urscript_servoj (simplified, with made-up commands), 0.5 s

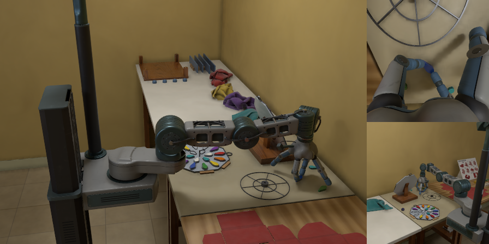R joints 16 -8 82 8 -57 90 7, 740 -56 24, 0 0 -100, 75 66 0, 28, tips 0 -24 156, 116 0 144, 0 24 156, -116 0 145. Torso joints 578. Base. Camera 20 -1304 884, 17 89 -42, 98 -19 0
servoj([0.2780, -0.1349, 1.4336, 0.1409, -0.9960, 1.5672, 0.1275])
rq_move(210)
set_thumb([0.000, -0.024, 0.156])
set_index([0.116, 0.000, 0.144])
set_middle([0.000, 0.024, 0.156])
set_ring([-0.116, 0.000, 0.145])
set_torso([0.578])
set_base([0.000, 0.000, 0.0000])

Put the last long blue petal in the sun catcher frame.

servoj([0.3785, -0.2637, 1.3201, 0.2474, -1.2107, 1.5577, 0.3261])
rq_move(233)
set_thumb([0.000, -0.020, 0.155])
set_index([0.106, 0.000, 0.151])
set_middle([0.000, 0.017, 0.154])
set_ring([-0.105, 0.000, 0.153])
set_base([0.000, 0.000, 0.0002])
